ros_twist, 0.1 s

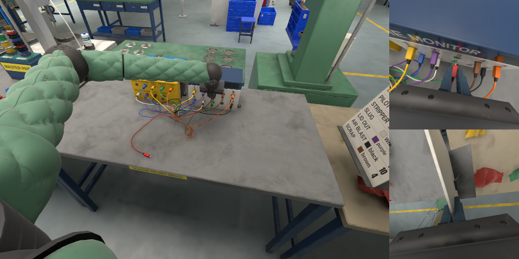R 775 -478 380, -3 20 -98, 13 -97 -20, 4. L 927 207 115, 50 7 -86, 13 -99 0, 12. Base. Head 19 45. Camera 143 24 666, 66 24 -71, 33 -94 -1

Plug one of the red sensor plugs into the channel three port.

right_twist: {linear: {x: 0.000, y: 0.000, z: 0.000}, angular: {x: 0.00, y: 0.00, z: 0.00}}
right_gripper: {position: 0.000}
left_twist: {linear: {x: 0.027, y: -0.002, z: -0.002}, angular: {x: -0.05, y: 0.02, z: 0.00}}
left_gripper: {position: 0.000}
cmd_vel: {linear: {x: 0.000, y: 0.000}, angular: {z: 0.00}}
head: {pan: 0.00, tilt: 0.00}
